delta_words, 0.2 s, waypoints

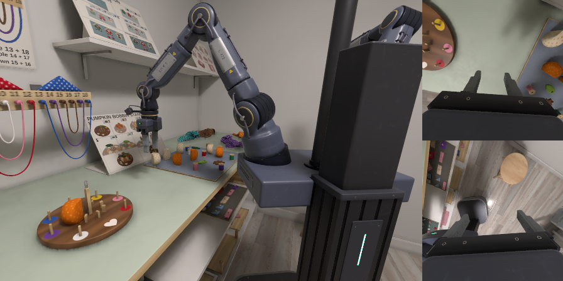R 673 6 1063, 0 100 0, 99 0 11, 110. L -240 216 757, 0 100 0, 25 0 97, 52. Base. Camera 378, 1 23 97, 100 -3 0

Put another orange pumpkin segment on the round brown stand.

R near 1 tipaway 0 L right 24 down 9 away 52 tipaway 1 cw 2 B500500499
